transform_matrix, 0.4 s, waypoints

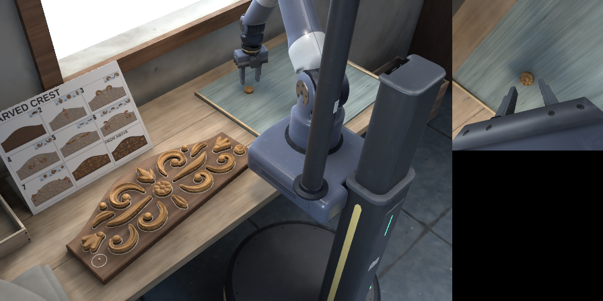R 479 -160 65, -1 1 -100, -38 -93 0, 46. Base. Camera -532 879 1136, 52 -48 -70, -67 -74 0
matrix: 0.926 -0.378 -0.006 0.479 -0.378 -0.926 0.005 -0.160 -0.007 -0.003 -1.000 0.065; gripper: 0.046
base: 0.000 0.000 0.000

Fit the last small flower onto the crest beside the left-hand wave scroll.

matrix: 0.929 -0.371 0.001 0.482 -0.371 -0.929 -0.005 -0.160 0.003 0.004 -1.000 0.023
